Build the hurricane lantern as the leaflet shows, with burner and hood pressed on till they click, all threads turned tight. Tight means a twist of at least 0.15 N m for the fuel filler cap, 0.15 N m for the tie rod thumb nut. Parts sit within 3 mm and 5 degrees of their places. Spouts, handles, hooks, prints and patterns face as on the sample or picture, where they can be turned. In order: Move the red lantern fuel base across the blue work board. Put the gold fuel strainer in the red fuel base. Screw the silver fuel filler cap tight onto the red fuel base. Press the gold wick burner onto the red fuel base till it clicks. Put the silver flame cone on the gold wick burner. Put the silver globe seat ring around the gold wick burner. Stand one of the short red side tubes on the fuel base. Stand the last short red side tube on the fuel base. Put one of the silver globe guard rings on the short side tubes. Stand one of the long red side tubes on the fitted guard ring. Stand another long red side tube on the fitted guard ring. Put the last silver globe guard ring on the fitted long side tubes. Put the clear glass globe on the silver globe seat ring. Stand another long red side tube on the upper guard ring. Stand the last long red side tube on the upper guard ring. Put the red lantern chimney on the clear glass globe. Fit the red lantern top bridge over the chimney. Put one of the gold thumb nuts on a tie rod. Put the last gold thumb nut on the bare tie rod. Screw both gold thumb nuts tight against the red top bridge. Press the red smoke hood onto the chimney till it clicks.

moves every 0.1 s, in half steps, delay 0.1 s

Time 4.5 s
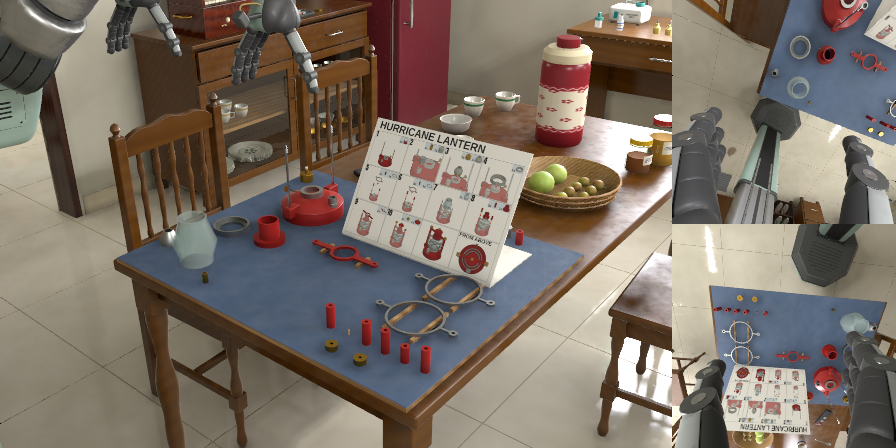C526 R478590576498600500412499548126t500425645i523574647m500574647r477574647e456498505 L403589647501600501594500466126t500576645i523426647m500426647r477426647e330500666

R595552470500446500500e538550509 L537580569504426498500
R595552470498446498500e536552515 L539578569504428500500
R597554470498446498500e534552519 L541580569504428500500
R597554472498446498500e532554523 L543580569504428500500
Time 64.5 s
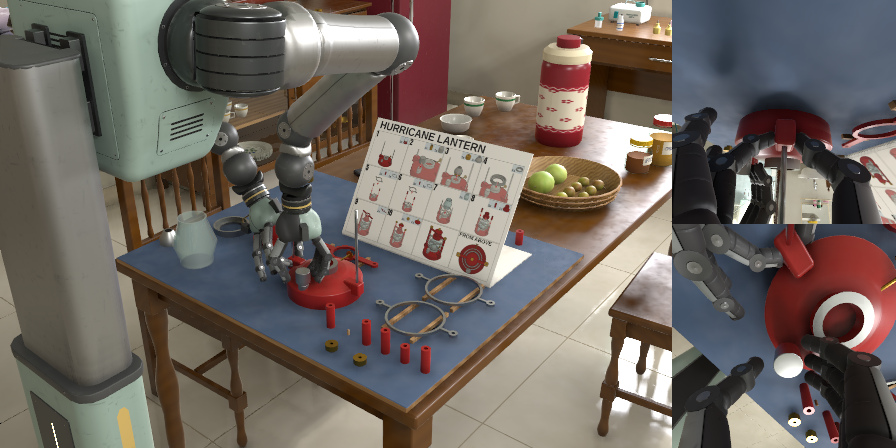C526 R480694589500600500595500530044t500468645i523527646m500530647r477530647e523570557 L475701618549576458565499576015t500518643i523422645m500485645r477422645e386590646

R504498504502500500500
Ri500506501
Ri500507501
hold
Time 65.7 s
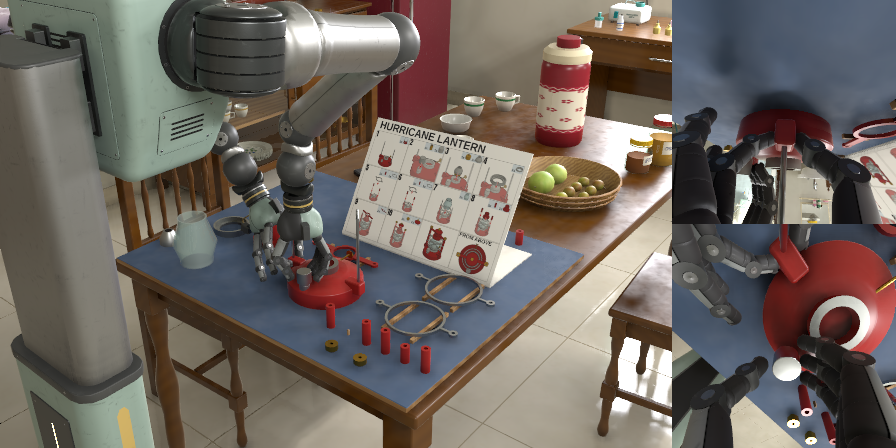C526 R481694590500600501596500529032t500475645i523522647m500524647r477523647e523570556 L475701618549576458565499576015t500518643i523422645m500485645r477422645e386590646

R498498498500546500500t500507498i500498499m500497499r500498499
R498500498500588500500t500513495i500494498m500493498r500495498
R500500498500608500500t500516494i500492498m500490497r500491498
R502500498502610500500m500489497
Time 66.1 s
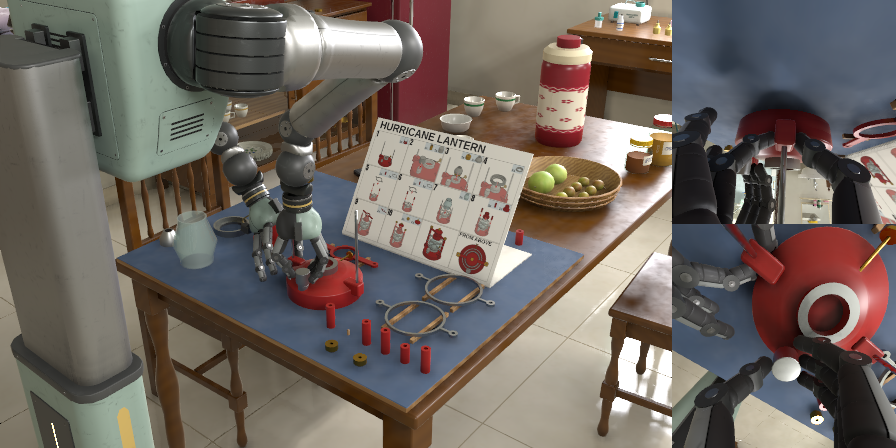C526 R480694590500600501600500493026t500480644i523518645m500523647r477520646e525574554 L475701618549576458566499576015t500518643i523422645m500485645r477422645e386590646

R500498498502614500500t500510497m500488497
R500498496500614502500t500508498i500499500m500490498r500499500
R500498498500614502500t500505499i500501501m500492498r500501500
R500498498500614500500t500503499i500503501r500502500
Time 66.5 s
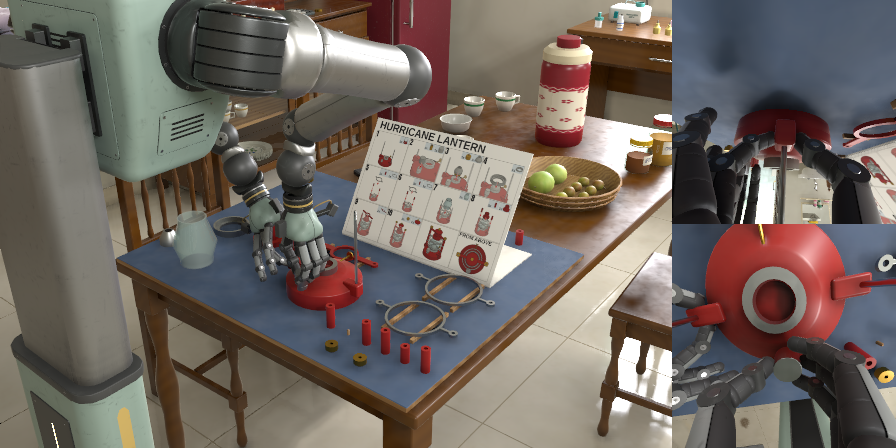C526 R481694590500600500551501414025t500481644i523513644m500524647r477515645e528585547 L475701618549576458566499575015t500518643i523422645m500485645r477422645e386590646

R500498498502614500500t500501500i500503501m500494499r500503501
R500498498502614500500t500499500i500503501
R500498498500616500500i500503501m500495499r500502501
R500498498500616500500t500499500r500502501
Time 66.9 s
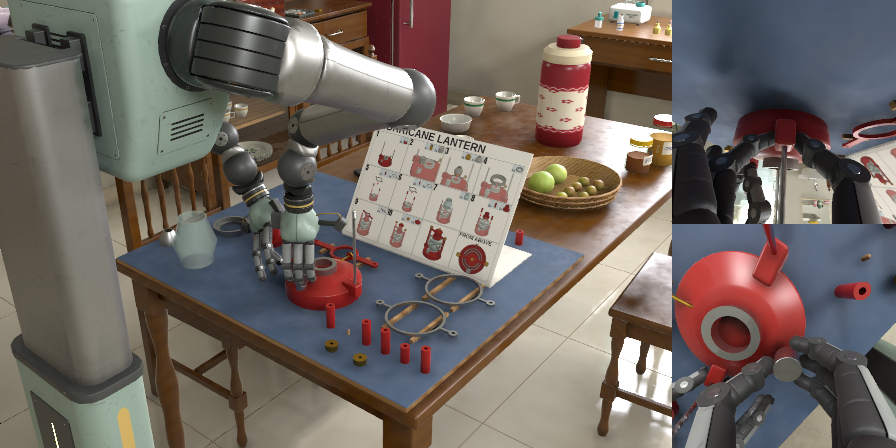C526 R481694590500600501477501403026t500480644i523516646m500524647r477517646e529591543 L475701618549576458566499575015t500518644i523422645m500485645r477422645e386590646

R500498500502614500500
R500500500502616500500i500501500e496522488
R500500498500614500500e498506498
R500498500500616500500e500498502 Lt500472486m500539474
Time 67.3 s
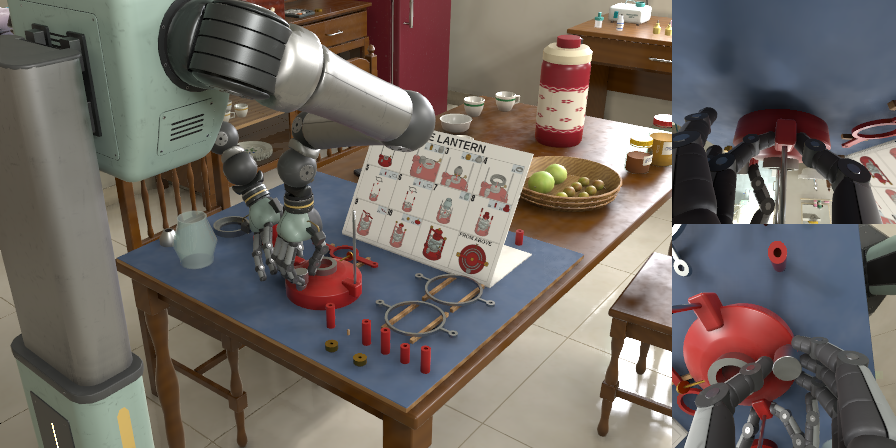C526 R481695589500600500406500466028t500479644i523518646m500524647r477519647e528598539 L475701619549576458566499575015t500518644i523422645m500486645r477422645e386590646

R500498500502614500500t500502500m500493499e500500500
R500498498502616500500t500503499i500499499m500493498r500499499e500496502
R498498496500616500500t500504499e500500500
R498498496500616500500i500499500m500495499e498500502
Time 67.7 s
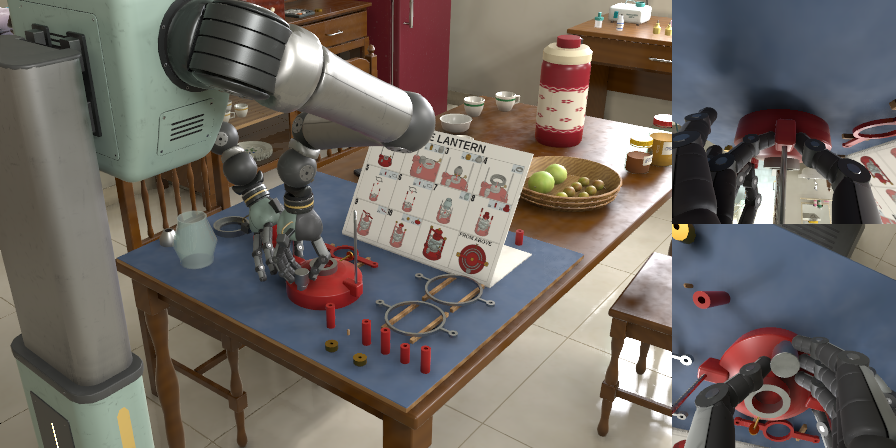C526 R481695590500600501408500539027t500478645i523518646m500523647r477519646e528598539 L475701618549576458566499575015t500518644i523422645m500486645r477422645e386590646

R498498496500614502500e500500500
R496498498502614502500t500505499e500500500
R496498498500614500500e498498504
R498498498500616500500t500504499m500496499e496504500
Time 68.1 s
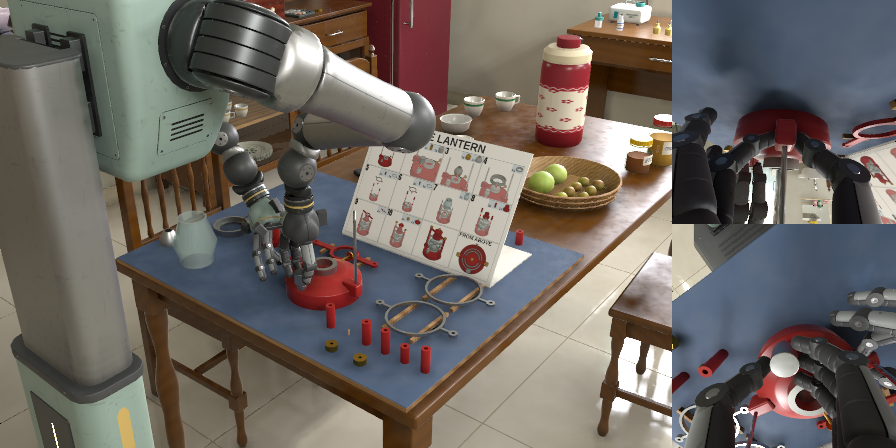C526 R481695589500600501471499596026t500478645i523517646m500522647r477518646e528598539 L475701618549576458566499575015t500518644i523422645m500486645r477422645e386590646

R498498500500616500500
R498498500502608500500t500503499i500501500m500497499r500501501
R498498500502566500500t500502499
Rm500498499
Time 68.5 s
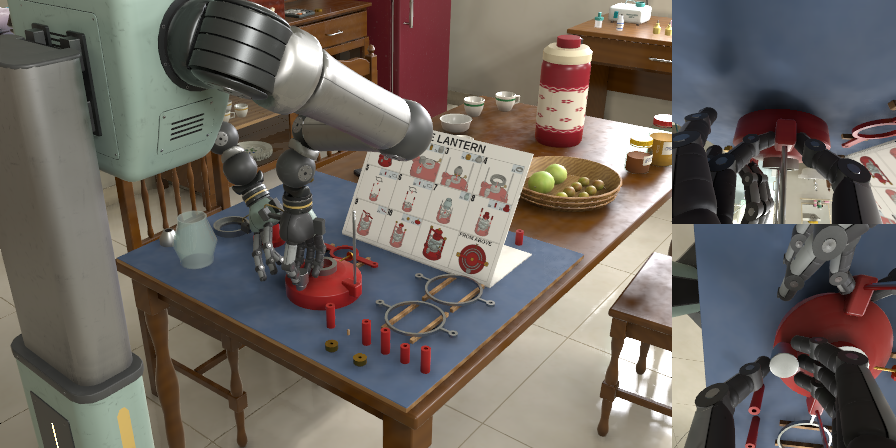C526 R481695589500600501559500581027t500477645i523517646m500522647r477518646e527602536 L475701619549576458566499575015t500518644i523422645m500486645r477422645e386590646

hold
Rt500505499m500497499
Ri500499500m500498500r500499500
R500498496t500501500i500499500m500499500r500499500
R498500494500498500500t500499500i500501500m500501500r500501500
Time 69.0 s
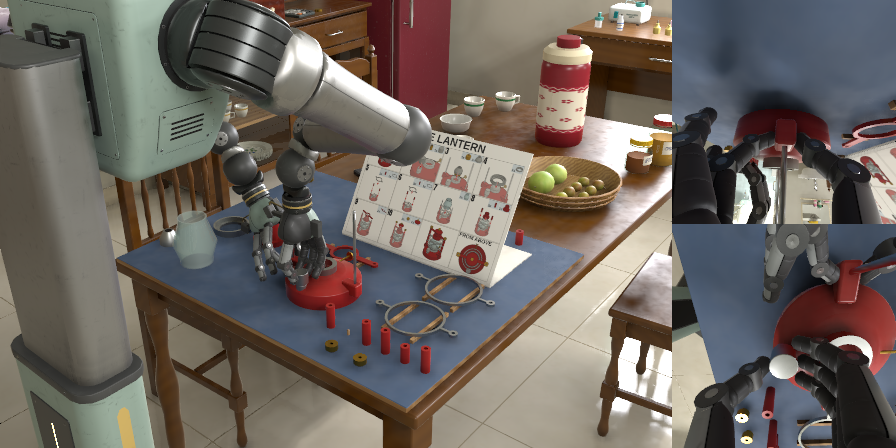C526 R481695589500600501562500578027t500477645i523517646m500522647r477518646e526602536 L475701618549576458566499575015t500518644i523422645m500486645r477422645e386590646

hold
R500498496500496500500t500498500i500502500m500501500r500502500e500492508
R500494496t500498500i500502500m500501500r500502500e504486510
R500490498500490500500t500496500i500504500m500503500r500504500e506478514
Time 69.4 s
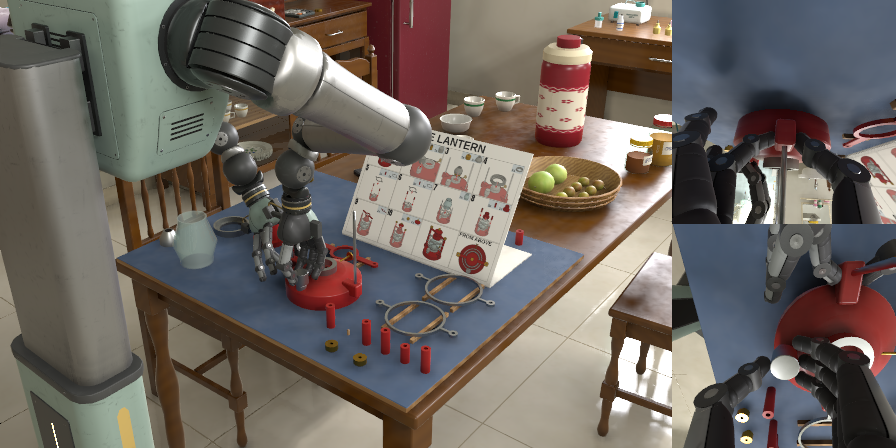C526 R480695589500600500561500579030t500476645i523518646m500523647r477519646e527602537 L475701618549576458566499575015t500518644i523422645m500486645r477422645e386590646

R502488496500456500500t500493500i500509500m500506500r500509500e508466520
R502488496500418500500t500493500i500510501m500507500r500510500e510462520
R502492496500400500500m500505500e506468518
R502496496500396500500e504470518
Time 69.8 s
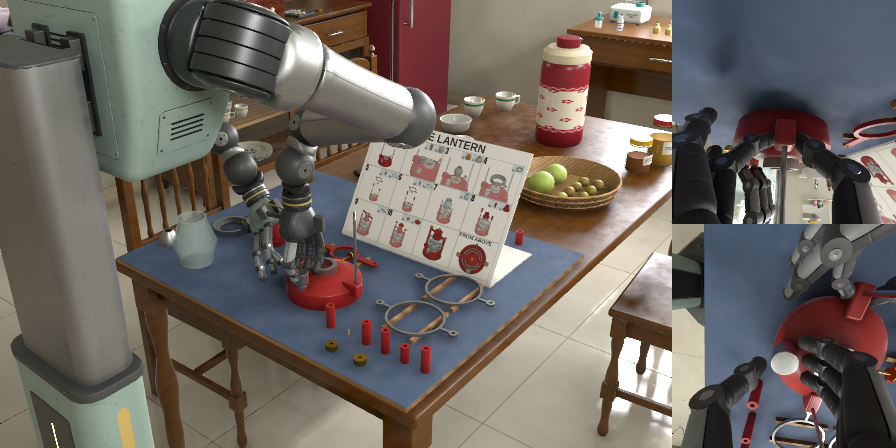C526 R481693589500600500531500595040t500470645i523526646m500528647r477527647e529595540 L475701618549576458566499575015t500518644i523422645m500486645r477422645e386590646

R502498496500394500500i500502500
R504500498500392500500
R504498498500392500500
R502498498498394500500
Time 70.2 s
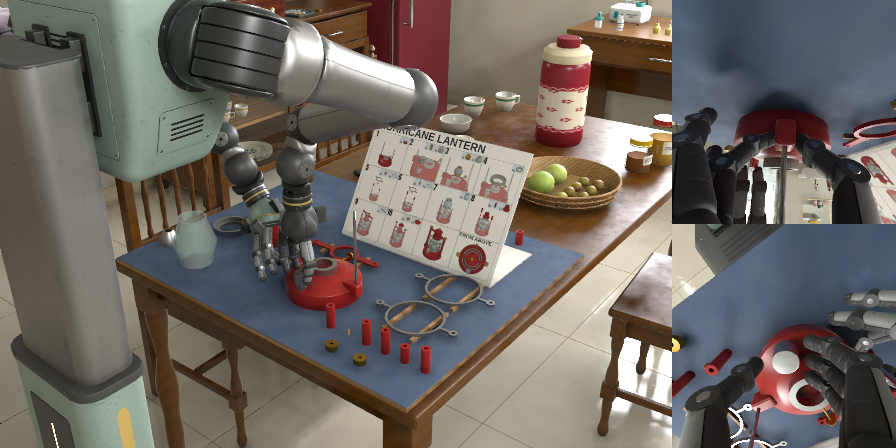C526 R481693589500600501444500583045t500468645i523530647m500531647r477531647e529588544 L475701618549576458566499575015t500518644i523422645m500486645r477422645e386590646

R500498498500392500500
R500498498500394500500
R502498498500392500500
R502498500500390500500
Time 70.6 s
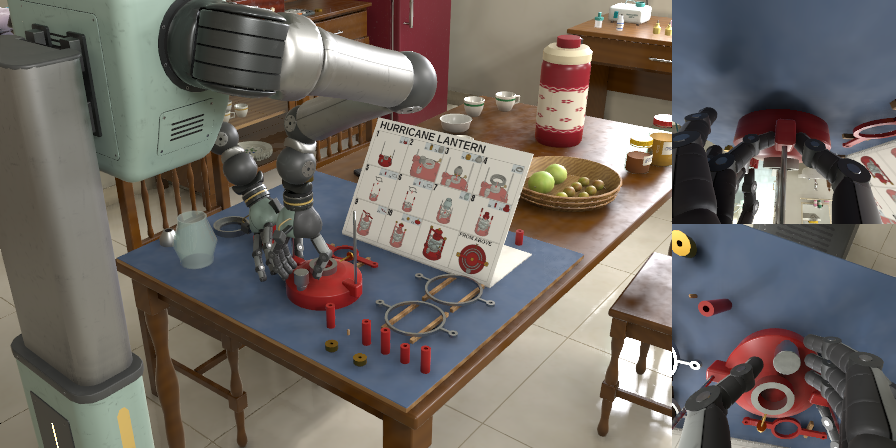C526 R481693589500600500404500526045t500468645i523530647m500531647r477531647e529583547 L475701618549576458566499575015t500518644i523422645m500486645r477422645e386590646

R500498498500390500500e487460526
R500498498500394500500
R500498500500394500500
R500500498498392500500e494490508
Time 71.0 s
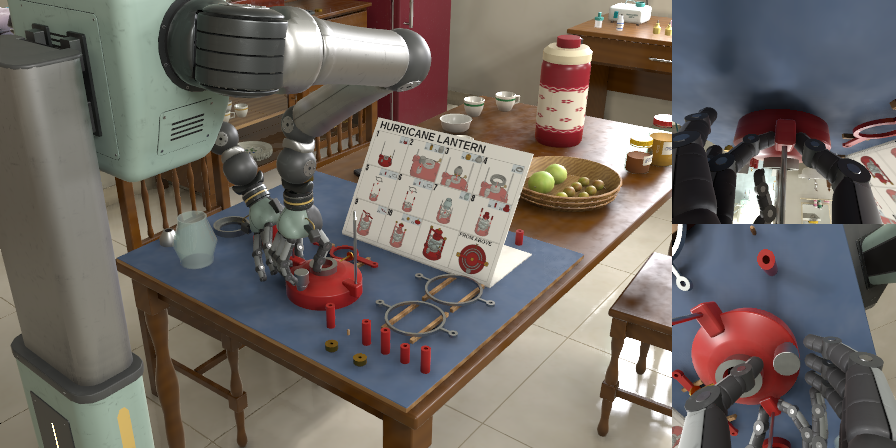C526 R481692589500600501415501447045t500468645i523530647m500531647r477531647e527575552 L475701618549576458566499575015t500518644i523422645m500486645r477422645e386590646

R500498498500394500500e498498502
R498498498500394500500e498500502 Lt500473487m500540473
R496500498500392500500e498506500
R494502498498394500500e494502504
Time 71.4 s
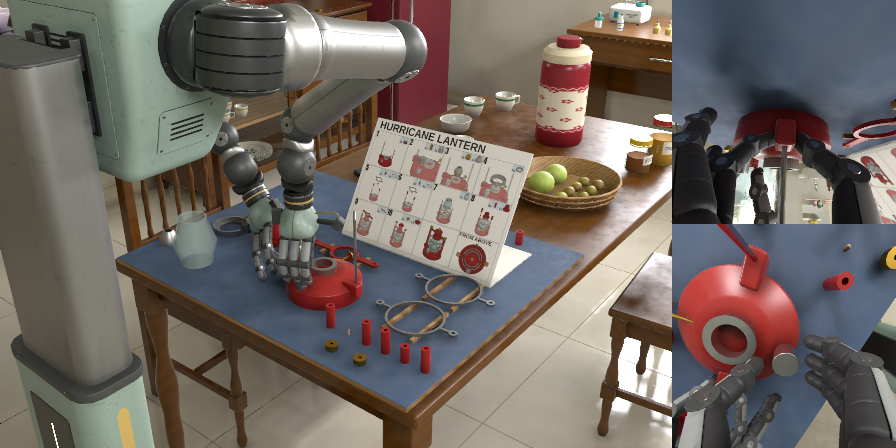C526 R481692590500600501482501402045t500468645i523530647m500531647r477531647e526573554 L475701618549576458566499575015t500518644i523422645m500486645r477422645e386590646

R494502498498392500500e494504504
R492506496500394500500e496512500
R494510492500392502500e498512498
R496510490500398502500e498512498
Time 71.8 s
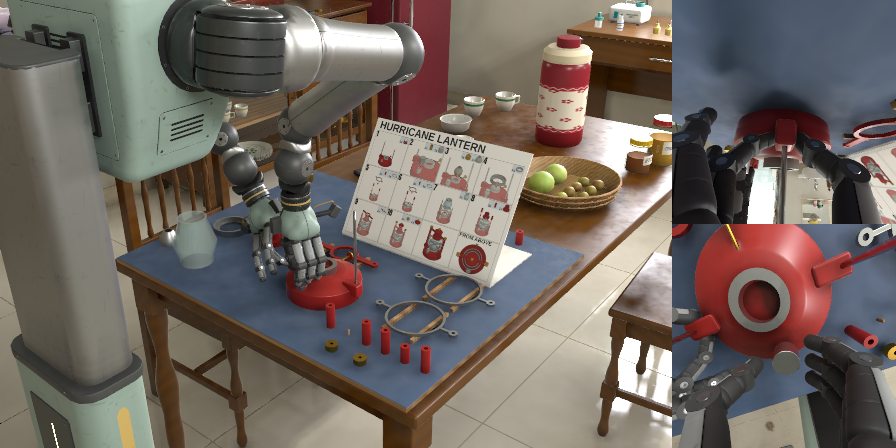C526 R479694590500600500559500419045t500468645i523530647m500531647r477531647e524574554 L475701618549576458566499575015t500518644i523422645m500486645r477422645e386590646

R498508492500436500500e498508500
R500502496502478500500
hold
hold
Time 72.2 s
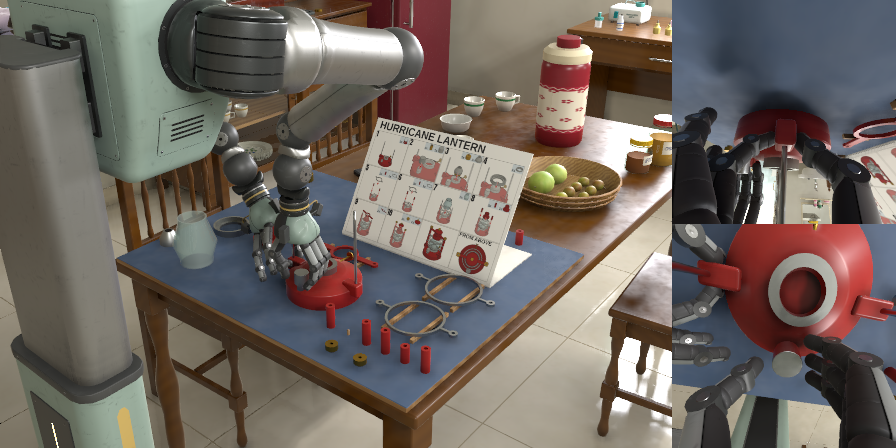C526 R479695589500600500590500457045t500468645i523530647m500531647r477531647e524576554 L475701618549576458566499575015t500518644i523422645m500486645r477422645e386590646

Rt500510500i500491500m500490500r500491500
Rt500522500i500488502m500487501r500489502
Ri500488501m500487501r500488502
Ri500486500m500487500r500487500
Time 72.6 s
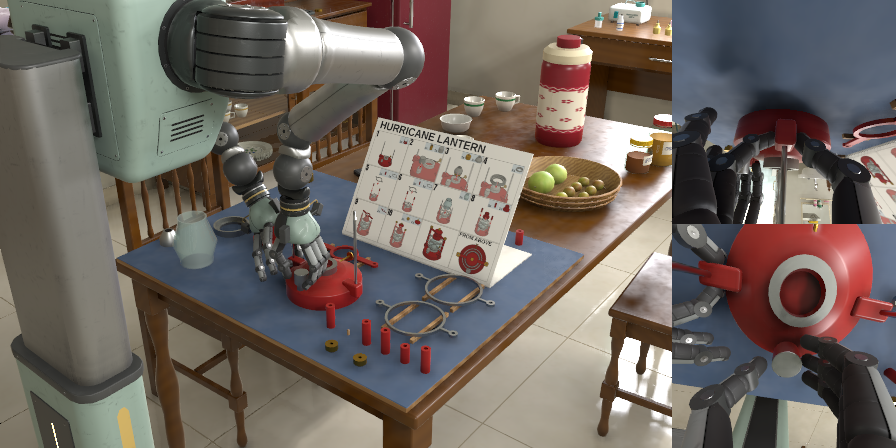C526 R479695589500600501590500457031t500476645i523524647m500524648r477525647e525576554 L475701618549576458566499575015t500518644i523422645m500486645r477422645e386590646

Rt500516497i500488498m500486499r500486498
Rt500522494i500489498m500484498
Rt500529490i500484496m500484497
Rt500531487
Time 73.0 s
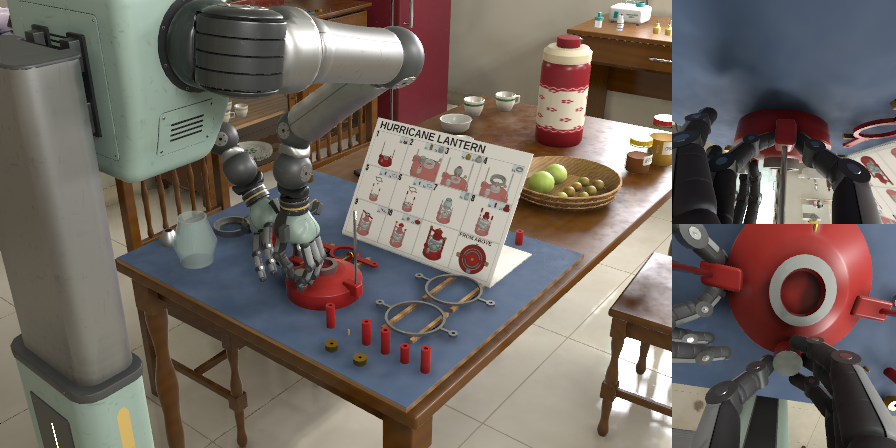C526 R479695589500600501590500457023t500483648i523515649m500524651r477510647e525575554 L475701618549576458566499575015t500518644i523422645m500486645r477422645e386590646

Rt500535482m500482496
Rt500537477
hold
hold
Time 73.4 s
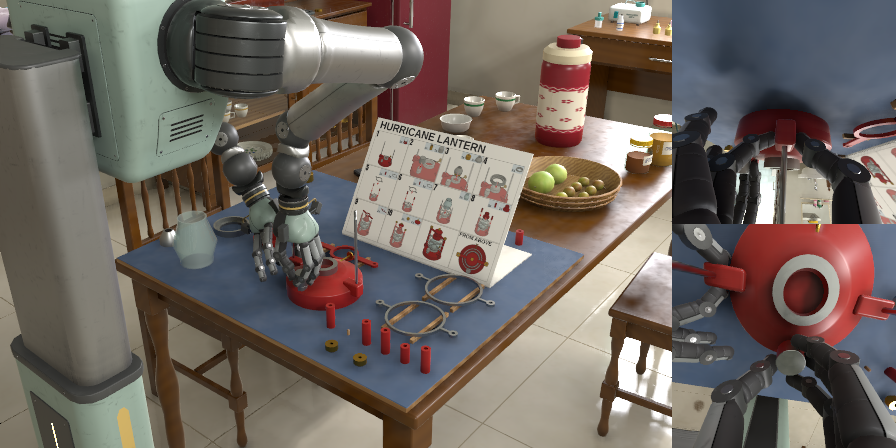C526 R478695589500600501590500457023t500487648i523517650m500527652r477508646e524575554 L475701618549576458566499575015t500518644i523422645m500486645r477422645e386590646

R504502498500548500500
R504502502500594500500
R504502502500610502500
R504502500502612502500
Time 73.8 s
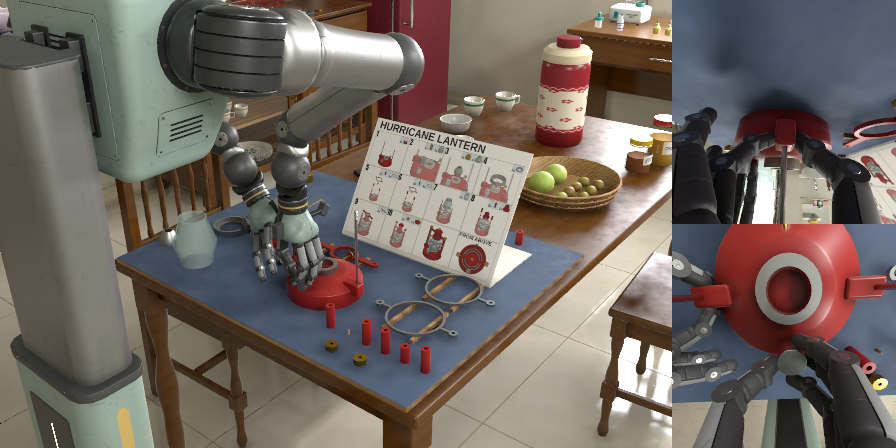C526 R479695590501600500563500422023t500488647i523518650m500528652r477508646e526581551 L475701618549576458566499575015t500518644i523422645m500486645r477422645e386590646

R504502500502612502500
R504502500500614502500
R504502498500612502500
R504502498502614500500
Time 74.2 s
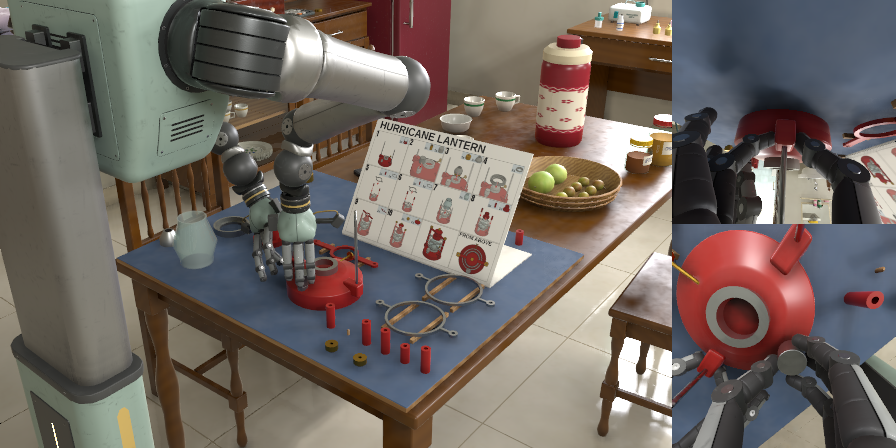C526 R480695591500600500495500400023t500488647i523518650m500528652r477508646e527587548 L475701618549576458566499575015t500518644i523422645m500485645r477422645e386590646

R504502496502614500500t500504496
R504502496502614500500t500506493 Lt500474488m500539474
R504502496502614500500t500509490e502530476
R506500496502612500500t500515489i499487495m500484496e504514484
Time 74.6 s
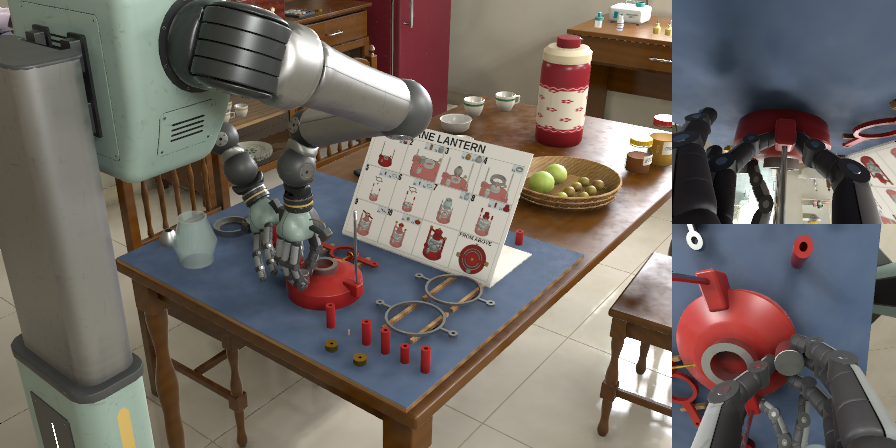C526 R481695591500600499415500447024t500482647i523513649m500523651r477508646e527596541 L475701618549576459566499576015t500519644i523422645m500486645r477422645e386590646

R508500494502612500500t500524486i498489496m501486496e504506488
R508498492502614498500t500533483i497491497m501486497e506498494
R506498490502614498500e504502494
R502498490502606498500e504498498 Lt500474488m500538475
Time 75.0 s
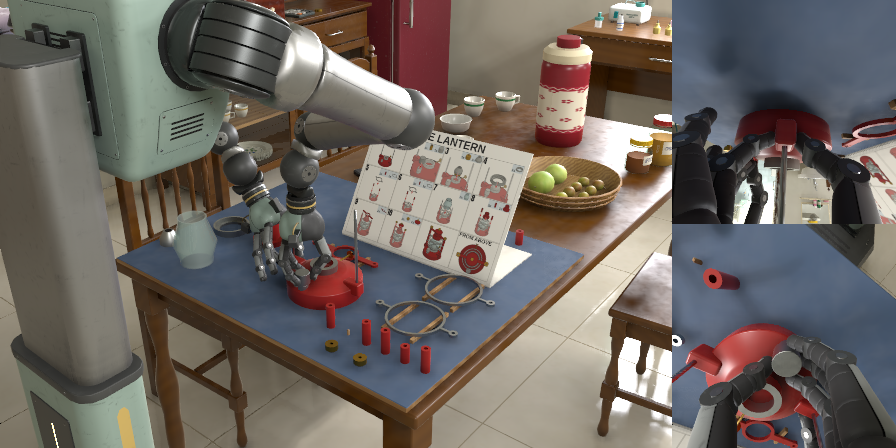C526 R482695590499600500402499520023t500483645i523513649m500524651r477508646e528597540 L475701618549576458565499576015t500518644i523422645m500486645r477422645e386590646

R500500492500588498500i500486496m500481496e500504498
R498500496500570498500t500527485i500485495e496510498
R498500496500562498500m500479495e498498504
R498500496500560498500
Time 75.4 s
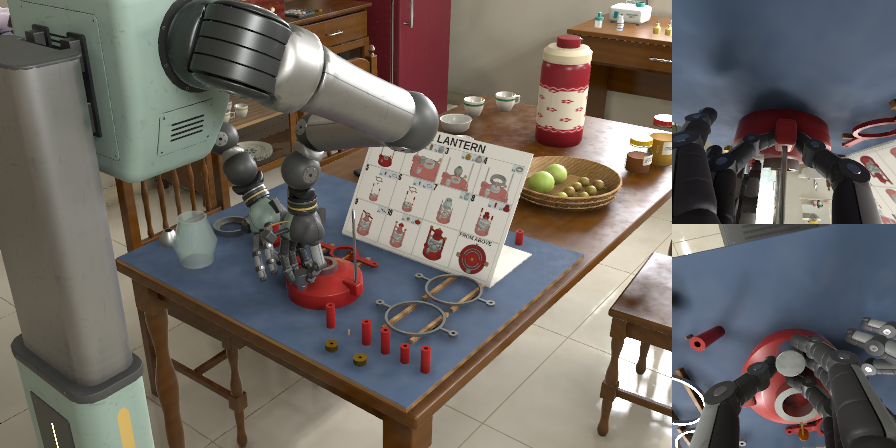C526 R483695589499600501436499577023t500486644i523516650m500526652r477508646e529598538 L475701618549576459566499575015t500519644i523422645m500486645r477422645e386590646

R498500496500560498500e496504500
R498498496498558500500e498494508
R498498496498560498500
R498500496498560498500e494502504 Lt500475488m500537476
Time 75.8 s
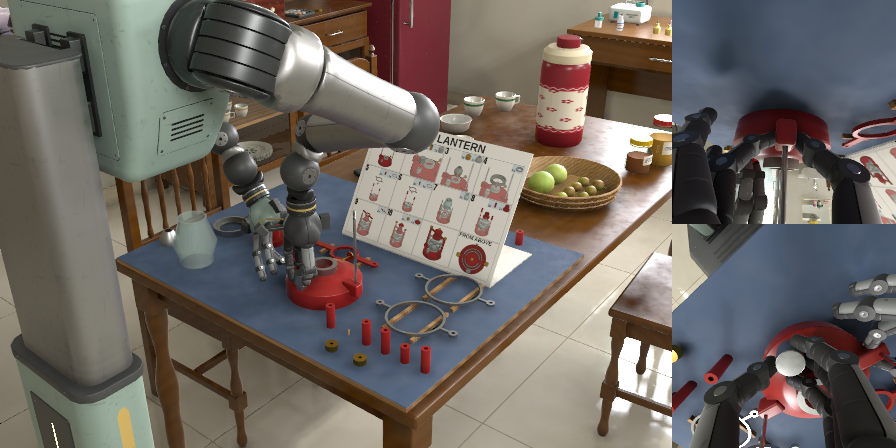C526 R482695588499600501476499597023t500486644i523516650m500527652r477508646e530597538 L475701618549576458566499575015t500519644i523422645m500486645r477422645e386590646

R500500496498562498500m500483496e496492510
R502500498498562498500i500490497m500480496 Lt500475488m500535477
R502502500498562498500t500524486i500503501m500476495e492508502
R502502500498564498500i500497498m500474494 Lt500475489m500534479
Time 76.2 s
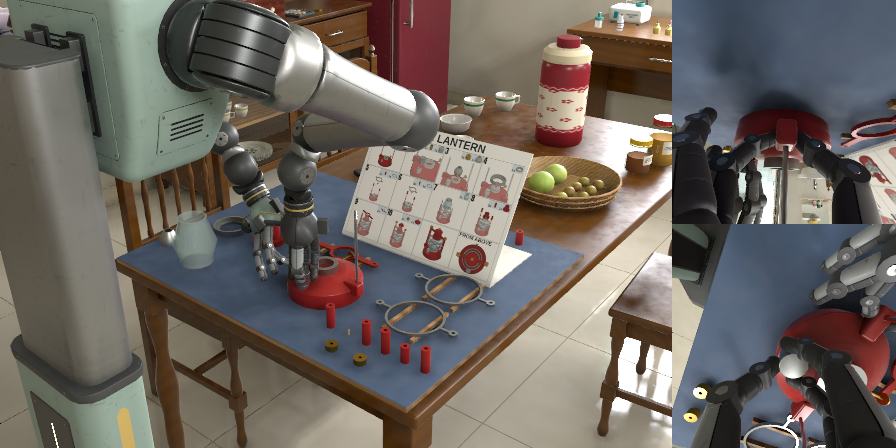C526 R481695587499600502525499597024t500489644i523504646m500531652r477508646e529598537 L475701619550576459565498576015t500520644i523422645m500487645r477422645e386590646

R504502500498564498500i500496498
R502502498498558500500t500522487m500473494
R504504498496538500500m500480496r500495499
R504504496r500493498 Lt500476489m500534479
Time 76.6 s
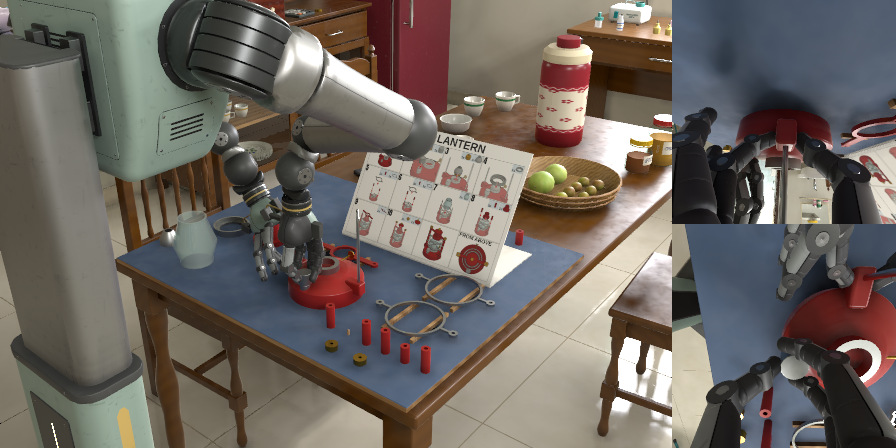C526 R480695588499600502562499578024t500490643i523501645m500531652r477511647e528601536 L475701618550576459565498576015t500519644i523422645m500486645r477422645e386590646

Rr500490497
R506504496498504498500r500489496 Lm500533479
hold
hold
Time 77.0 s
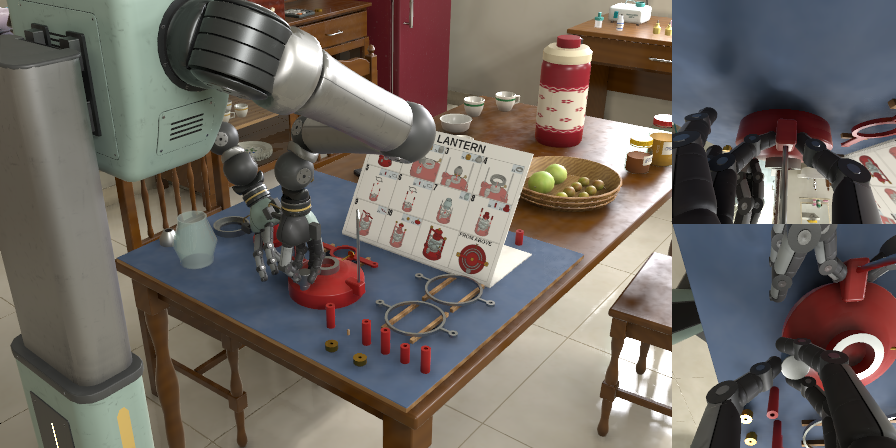C526 R480695588500600502564498577024t500490643i523501645m500531652r477507647e528601536 L475701618550576459565498576015t500519644i523422645m500486645r477422645e386590646

Lt500481493m500526486
Lt500494498m500510496
Lt500501500m500499500
hold
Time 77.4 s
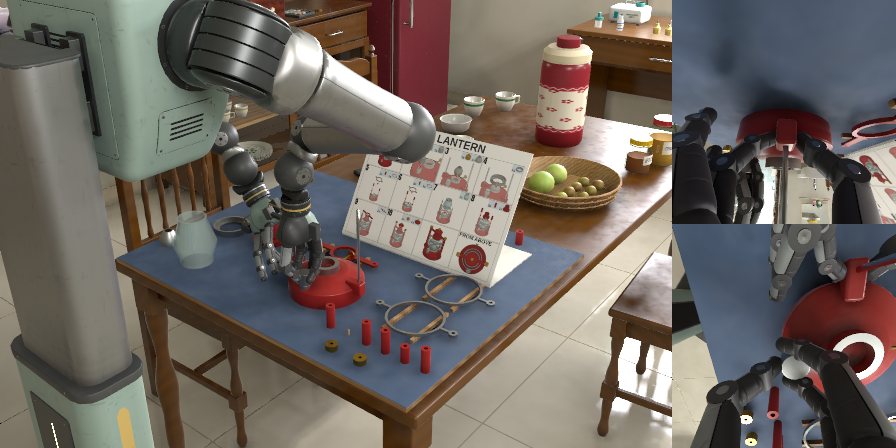C526 R480695587500600502564498577024t500490643i523501645m500532652r477504645e528601536 L475700618550576459565499576017t500521645i523422645m500486645r477422645e386590646

Lm500499500
Lt500499499m500499500
R506502498 Lt500501499m500497500
Lt500505499i500492496m500491500r500492496
Lt500509500i500484491m500488501r500484491
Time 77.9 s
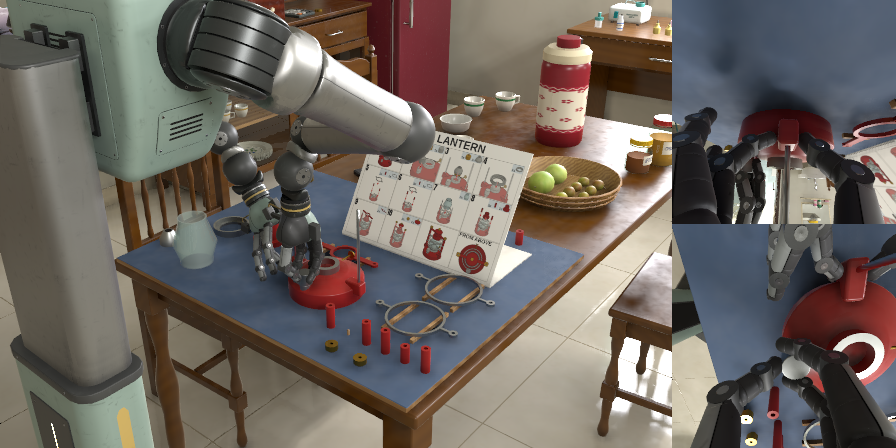C526 R480695587500600502564498577024t500491643i523501645m500532652r477503645e528601536 L475700618549576458566499575025t500525645i523420644m500482645r477421644e386590646

Lt500510500i500484490m500490501r500483491
Lt500505500i500488492r500488492
Lt500501500i500491494r500490492
Lt500498500m500498500r500493494
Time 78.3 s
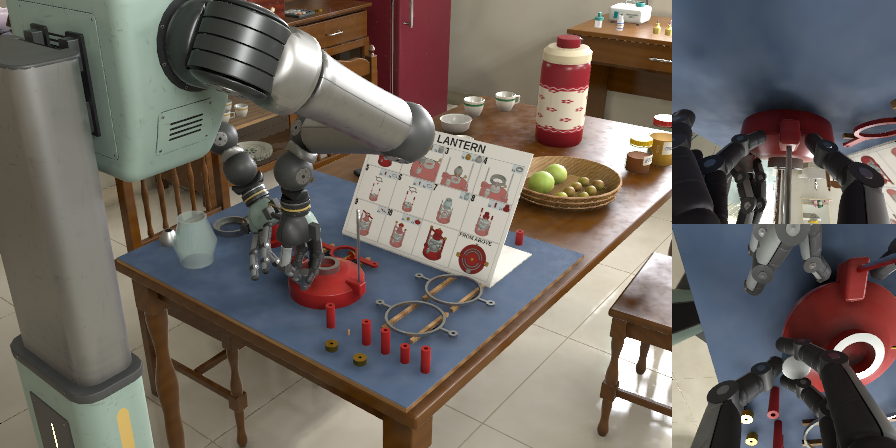C526 R480695587500600502564498577024t500491643i523501645m500532652r477501644e528601536 L475700618549576458566499575042t500532645i523405634m500473646r477405635e386590646

Li500495496
Rr500511504 Lr500497498
Rr500518505
Rr500520506 L500494498
Rt500518489m500476496r500521506 L496476500
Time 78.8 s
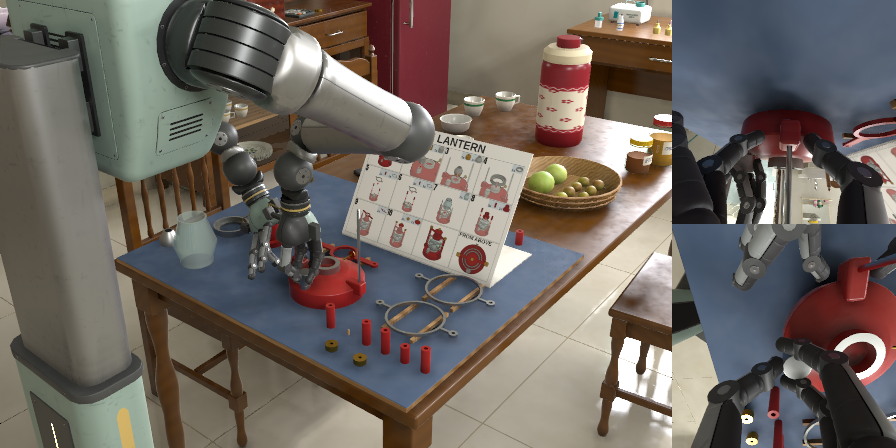C526 R480695587500600502564498576024t500493642i523501645m500535652r477503644e528601536 L475700618549576458566499575042t500531645i523398630m500471646r477397629e386590646

Rm500482498r500523507 L492460504502498502500
Rr500523507 L490470506502496502500
L492488502500498502500
R506504500498500502500r500502501
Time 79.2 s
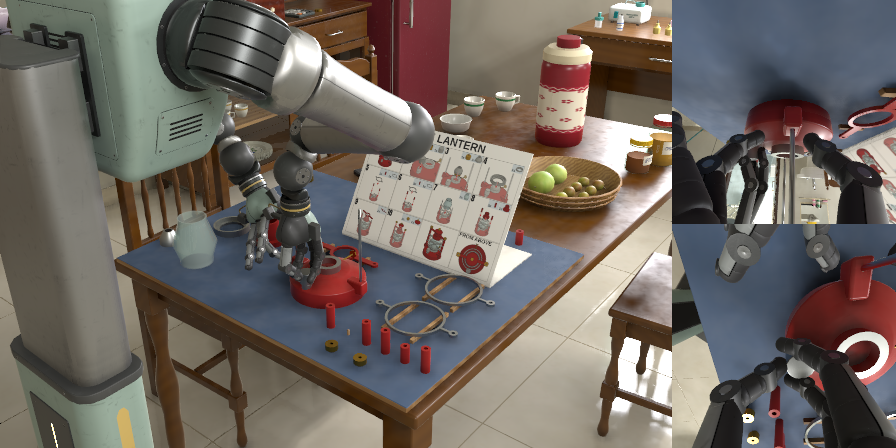C526 R480695587501600502565498576025t500496641i523501645m500538653r477507646e528601536 L473695619549577460564499576042t500531645i523398629m500471646r477398629e382586647

Rr500491497 L500500500
Rr500484494
Rr500490496
Rt500512493m500485499r500496499 L500498500502498500500t500499500m500501500
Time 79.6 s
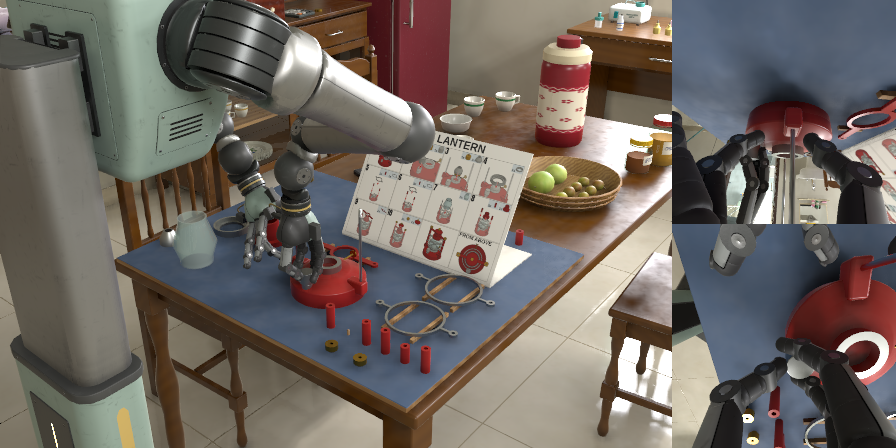C526 R480695587500600502565498576024t500495641i523501645m500537653r477512648e528601536 L472695619549577460564499576042t500531645i523398629m500471646r477398629e382586647

Rt500504498m500495500r500503501 L492492518504486504500t500496500m500504500
Rt500499500m500501500r500505502 L483484542504474508500
Ri500501500r500505502 L471476567506460510500t500496500m500504500
Ri500502500r500505501 L464472583508448514500t500497499m500505499e448470505
